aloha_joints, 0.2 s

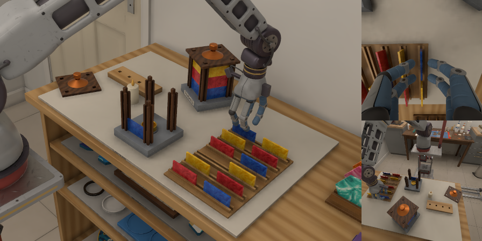R joints 19 55 79 0 46 -19, 840 -212 938, -1 1 -100, 100 0 -1, 25, tips 18 -20 146, 18 20 146, -18 20 146, -18 -20 146. Torso joints 534. Camera -44 -733 1624, 62 54 -57, 68 -73 5
[0.325, 0.966, 1.376, 0.004, 0.808, -0.333, 0.20, 0.018, -0.020, 0.146, 0.018, 0.020, 0.146, -0.018, 0.020, 0.146, -0.018, -0.020, 0.146, 0.534]

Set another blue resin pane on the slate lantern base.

[0.325, 0.978, 1.374, 0.004, 0.797, -0.328, 0.15, 0.018, -0.016, 0.146, 0.018, 0.017, 0.146, -0.018, 0.017, 0.146, -0.018, -0.017, 0.146, 0.534]
